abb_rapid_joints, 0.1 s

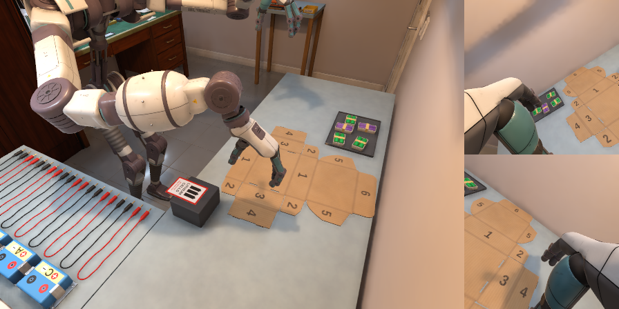R joints 91 41 -59 70 60 -76 20, 907 -332 1025, -17 -1 -99, 98 6 -17, 111, tips 22 -8 153, 30 123 155, 6 124 154. L joints 98 38 -49 104 55 -103 49, 760 160 1251, -3 0 -100, -100 -1 3, 111, tips 22 8 153, 30 -123 155, 6 -124 154. Torso joints 494. Base. Camera 1126 -865 1582, -36 66 -66, 88 47 -1
T_ROB_R: MoveAbsJ [91.5,40.8,-59.0,70.5,60.5,-75.7,20.3], vmax, fine, tool0;
T_ROB_R: g_MoveTo 110.7;
T_ROB_R: Set_thumb [21.7,-7.6,153.2];
T_ROB_R: Set_index [29.8,123.0,155.0];
T_ROB_R: Set_middle [5.8,123.9,154.4];
T_ROB_L: MoveAbsJ [97.6,38.1,-49.0,104.2,55.1,-103.1,48.9], vmax, fine, tool0;
T_ROB_L: g_MoveTo 110.6;
T_ROB_L: Set_thumb [21.8,7.6,153.2];
T_ROB_L: Set_index [29.8,-122.9,155.0];
T_ROB_L: Set_middle [5.9,-123.8,154.4];
Set_torso [493.6];
Set_base [0.0,0.0,0.0];

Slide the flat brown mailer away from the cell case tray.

T_ROB_R: MoveAbsJ [91.6,39.0,-59.3,66.9,60.0,-74.1,18.8], vmax, fine, tool0;
T_ROB_R: g_MoveTo 93.1;
T_ROB_R: Set_thumb [21.7,2.3,153.2];
T_ROB_R: Set_index [29.8,112.9,155.0];
T_ROB_R: Set_middle [5.8,112.9,154.4];
T_ROB_L: MoveAbsJ [95.0,36.5,-51.3,100.8,52.2,-99.4,48.5], vmax, fine, tool0;
T_ROB_L: g_MoveTo 93.3;
T_ROB_L: Set_thumb [21.8,-2.4,153.2];
T_ROB_L: Set_index [29.8,-112.9,155.0];
T_ROB_L: Set_middle [5.9,-113.8,154.4];
Set_torso [494.5];
Set_base [0.2,0.0,0.0];
